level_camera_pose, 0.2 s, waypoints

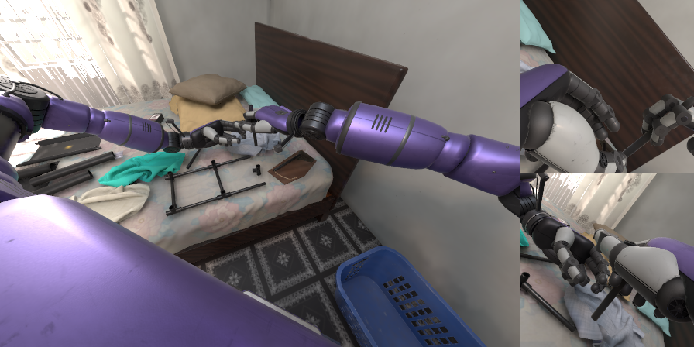R -4 476 661, -24 91 33, -53 -41 74, 0, tips 112 168 139, 41 141 184, 7 147 194, -23 137 185, -56 120 159. L -108 493 726, 92 3 -39, -39 0 -92, 35, tips 27 -51 218, 41 -112 219, 11 -112 219, -17 -70 115, -38 -68 104. Camera 670, 0 72 69, 100 1 0
R499619415476591533447459574000t500500500i500500500m500500500r500500500l500500500 L473623431592503461461500408035t500500500i500500500m500500500r500500500l500500500

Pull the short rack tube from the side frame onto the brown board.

R499619415476591533446459574000i487505499m512490497r500501500 L476622432591500459459500409035i500499500
